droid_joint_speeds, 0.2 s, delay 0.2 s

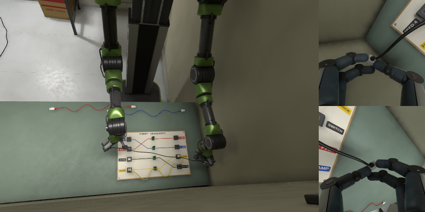R joints -4 18 78 6 -98 61, 620 -233 130, 32 -45 -83, 45 -70 55, 0, tips 0 -10 128, 12 15 131, -12 -2 126. L joints 5 35 52 3 -90 26, 729 304 131, 50 28 -82, -70 -42 -58, 1, tips 0 11 129, 12 -14 131, -12 -1 128. Torso joints 757. Base. Camera 844 -161 1162, -40 20 -89, 8 98 18

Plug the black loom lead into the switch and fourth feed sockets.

[-0.01, 0.00, -0.02, 0.00, 0.02, 0.01, 1.00, 0.000, 0.000, 0.000, 0.000, 0.000, 0.000, 0.000, 0.000, 0.000, -0.01, -0.01, 0.00, 0.00, 0.01, 0.00, 1.00, 0.000, 0.000, 0.000, 0.000, 0.000, 0.000, 0.000, 0.000, 0.000, -0.093, 0.000, 0.000, 0.00]
